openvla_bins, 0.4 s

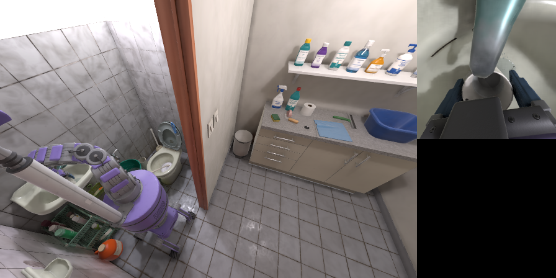R -1131 334 1102, -12 57 81, 66 -56 50, 85. Base. Camera 1785, -3 -69 -73

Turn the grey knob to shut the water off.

129 126 125 128 125 127 255 128 128 128
